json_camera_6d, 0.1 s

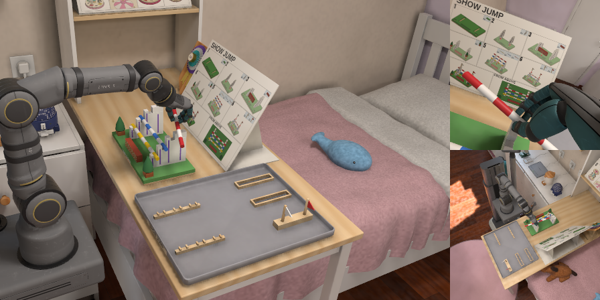R -138 -90 1353, -23 56 79, 95 -5 32, 7, tips 13 29 104, 20 50 105, 5 49 106. Base. Camera 796, 7 -85 -52
{"arm": {"position": [-0.138, -0.090, 1.353], "rotation": [-0.218, -0.826, 0.520, 0.948, -0.052, 0.316], "gripper": 0.007, "thumb": [0.013, 0.029, 0.104], "index": [0.020, 0.050, 0.105], "middle": [0.005, 0.049, 0.106]}, "base": [0.000, 0.000, 0.000]}

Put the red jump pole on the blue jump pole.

{"arm": {"position": [-0.168, -0.113, 1.387], "rotation": [-0.355, -0.742, 0.569, 0.932, -0.236, 0.274], "gripper": 0.000, "thumb": [0.014, 0.040, 0.100], "index": [0.019, 0.045, 0.103], "middle": [0.005, 0.043, 0.103]}, "base": [0.000, 0.000, 0.000]}
